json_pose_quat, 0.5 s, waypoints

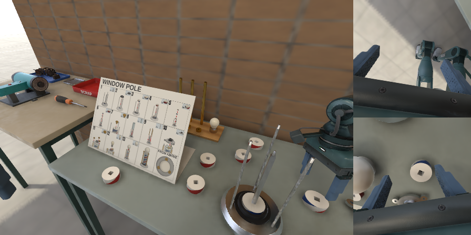R 352 -426 105, -14 1 -99, 98 -11 -14, 78. L 329 309 237, -1 0 -100, 0 -100 0, 110. Base. Head -8 32. Camera 118 -12 490, 84 -12 -53, -14 -99 0
{"right": {"position": [0.352, -0.426, 0.105], "rotation": [0.052, -0.744, -0.664, 0.049], "gripper": 0.078}, "left": {"position": [0.329, 0.309, 0.237], "rotation": [0.002, 1.000, 0.000, -0.003], "gripper": 0.110}, "base": [0.000, 0.000, 0.000], "head": [-0.136, 0.559]}

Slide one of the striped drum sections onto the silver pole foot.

{"right": {"position": [0.355, -0.452, 0.081], "rotation": [-0.095, -0.769, -0.620, 0.126]}}
